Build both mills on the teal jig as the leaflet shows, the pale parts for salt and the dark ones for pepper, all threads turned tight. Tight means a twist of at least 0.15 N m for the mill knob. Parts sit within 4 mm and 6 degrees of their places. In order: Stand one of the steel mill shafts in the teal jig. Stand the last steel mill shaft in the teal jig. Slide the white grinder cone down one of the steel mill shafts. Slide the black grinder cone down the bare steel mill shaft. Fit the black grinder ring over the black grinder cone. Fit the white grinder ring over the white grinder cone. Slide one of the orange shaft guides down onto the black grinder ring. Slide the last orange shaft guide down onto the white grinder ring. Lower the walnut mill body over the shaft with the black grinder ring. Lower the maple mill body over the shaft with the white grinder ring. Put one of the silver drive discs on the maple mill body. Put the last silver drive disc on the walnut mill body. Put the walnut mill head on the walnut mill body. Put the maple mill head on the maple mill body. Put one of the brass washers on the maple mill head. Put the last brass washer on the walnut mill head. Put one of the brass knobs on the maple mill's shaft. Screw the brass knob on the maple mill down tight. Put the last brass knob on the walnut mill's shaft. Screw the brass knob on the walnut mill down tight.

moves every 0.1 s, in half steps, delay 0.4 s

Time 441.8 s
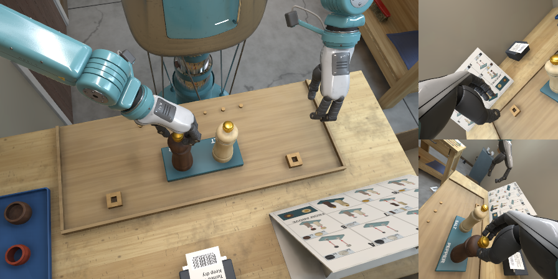C566 R489653321499600500600501490029t515524624i524569626m507569626e401586346 L563642336500600500486500599031t515476624i524430625m507430625e619580402

R502500500500398500500
R501500502500402500500
R501502502500432500500
hold
R498500500498494501500
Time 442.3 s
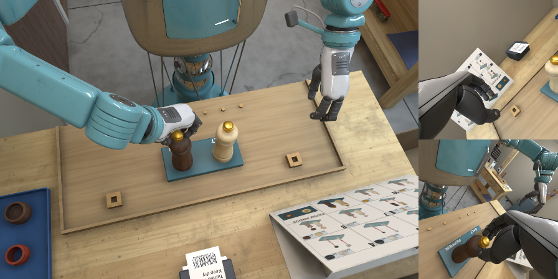C566 R489653321500600500573500568029t515524624i524569626m507569626e417596338 L563642336500600500486500599031t515476624i524430625m507430625e619580402

hold
Rt500502500i499497500m500498500
R500502500500502502500t500505500i499493500m500494500
Rt500505500
R498500500t500505500i500493500m500494500
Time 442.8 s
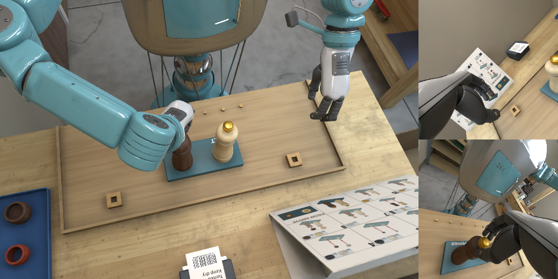C566 R489653321500600500541500591029t515524624i524569626m507569626e424598336 L563642336500600500486500599031t515476624i524430625m507430625e619580402

Rt500500499i500497500m500499500
Rt500506498i500496498m499497498
Rt501513496i499494497m499495497
R500500500500522500500t502518495i499492497m499492497e481494504
R500500500500550500500
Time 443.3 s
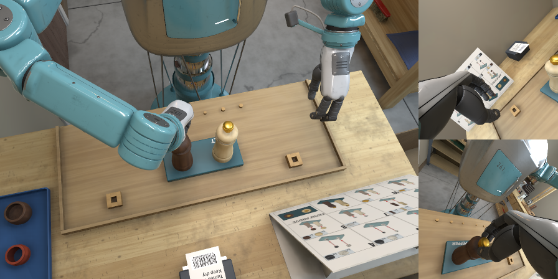C566 R489653321499600499542501591020t515528625i524562626m507563626e424598336 L563642336500600500486500599031t515476624i524430625m507430625e619580402

R498500500500578500500
R498500500500598498500m500493497e415486529
R498500500500608498500
R498500500500608500500i498492497e427462538
R498500500500596500500e451450532
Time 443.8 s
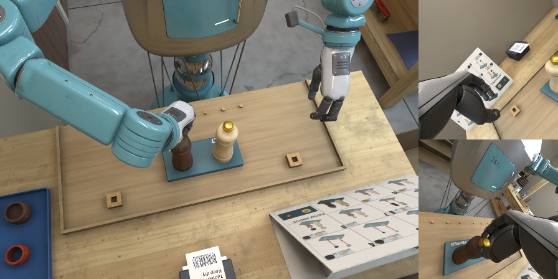C566 R489653321499600499562501578017t515530624i524561625m506562625e416597338 L563642336500600500486500599031t515476624i524430625m507430625e619580402

R500500502499580498500
R500500502498570500500
R500500502500566500500
R500500502502566499500e497496503
R500500502502568499500e493530496
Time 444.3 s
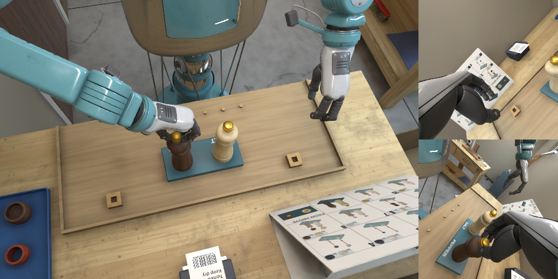C566 R488653321499600500600501498017t515530624i524561625m506562625e400587346 L563642336500600500486500599031t515476624i524430625m507430625e619580402

R500500500500574500500e502546490 Le500502500
R500500498498590500500
R502500499498604500500
R502500499500610500500
R502500500500612500500
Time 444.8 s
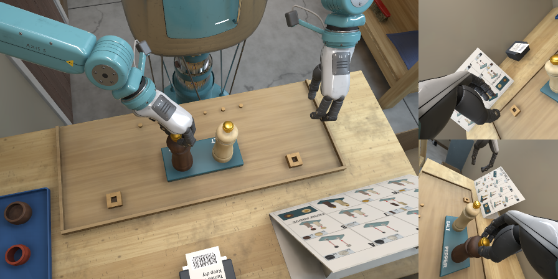C566 R488653322499600501580501441017t515530624i524561625m506562625e399588346 L563642336500600500486500599031t515476624i524430625m507430625e619580402

R500500500500614500500e607492466
R502500500500612502500e611482475
R502500500500612502500e612462488
R502500500500608502500e605442500
R500500500500592502500e583450507 Le498498500
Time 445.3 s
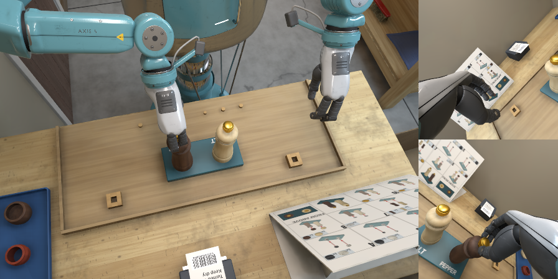C566 R489653322501600501498501400017t515530624i524561625m506562625e420590337 L563642336500600500486500599031t515476624i524430625m507430625e619580402

R500500500500570500500e559466510
R500500500500538500500
hold
hold
R500498500t502511497i499494498m500495498
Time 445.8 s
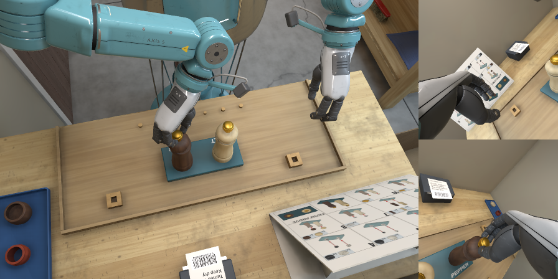C566 R489654322501600500419501442017t514530624i524561625m506562625e443579337 L563642336500600500486500599031t515476624i524430625m507430625e619580402

R500498500500496500500t501503499i500498499m500499499
R500498500500490500500t500499500i500501500m500501500
R500498500500480500500t500499500i500501500m500501500
R498498500500450500500t500498500i500502500m500502500
R498500500500420500500t500498500i500502500m500502500e455480506
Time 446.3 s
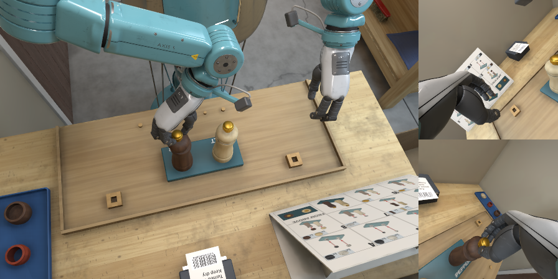C566 R489653322501600500414501450018t515530624i524562625m506563625e444579337 L563642336500600500486500599031t515476624i524430625m507430625e619580402

R498500500500404500500t500497500i500503500m500504500
R498500500500400500500m500503500
R498500500500400500500t500499500i500503500m500503500e414494515
R498500500500400500500
R498500501500400500500i500502500e405500527
